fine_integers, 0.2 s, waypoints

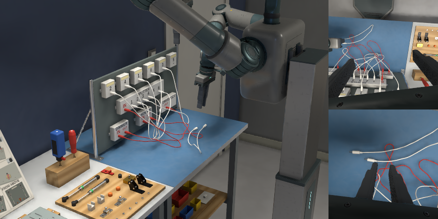R 419 -111 1068, 13 1 -99, 0 100 1, 26. L 369 158 1468, 0 0 -100, -21 98 0, 128. Base. Camera -575 1732 1909, 51 -77 -38, -84 -55 -1
41878,-11062,106791,-54,30154,91,2551,36944,15803,146793,-3375,31218,-68,12800,0,0,0

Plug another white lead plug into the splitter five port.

43871,-16185,109739,-47,29727,45,2551,36917,15730,146814,-3374,31216,-64,12800,-20,9,0
